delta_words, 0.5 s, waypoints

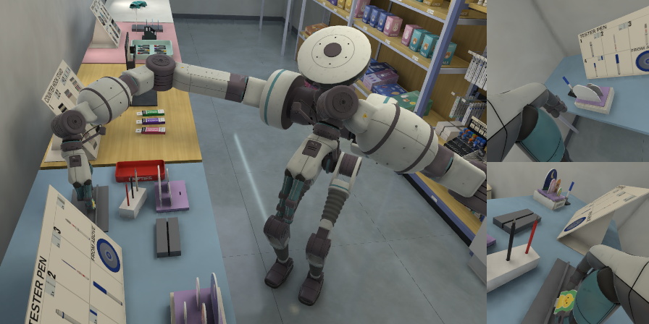R -444 842 1004, 7 100 2, 27 -1 -96, 24, tips 22 27 153, 22 87 154, 9 56 79. L 176 597 760, 0 100 0, 50 0 87, 119, tips 22 14 152, 30 -130 154, 6 -130 154. Base. Camera 887, 4 55 84, 100 -8 0

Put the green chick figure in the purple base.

R left 1 up 14 tipaway 2 tipright 8 close 15t500510499i501491499m500500500 L right 0 tipaway 0
